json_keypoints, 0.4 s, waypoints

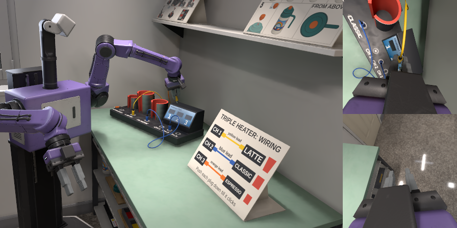R 658 -328 190, 68 -11 -73, -16 -99 0, 30. L 356 554 226, -15 43 -89, 59 76 27, 14. Base. Camera 1308 -805 688, -55 77 -32, 80 60 6
{"right": {"points": [577.2, -315.4, 277.0, 662.4, -303.6, 189.6, 654.5, -353.2, 189.7]}, "left": {"points": [374.7, 502.8, 332.7, 366.3, 567.2, 230.4, 346.5, 541.6, 221.4]}, "base": [0.0, 0.0, 0.000]}

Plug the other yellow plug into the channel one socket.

{"right": {"points": [578.1, -315.7, 277.8, 662.5, -303.6, 189.8, 654.4, -353.1, 189.5]}, "left": {"points": [365.6, 442.1, 254.7, 339.4, 520.4, 166.9, 322.0, 508.6, 164.2]}, "base": [0.1, 0.0, 0.000]}
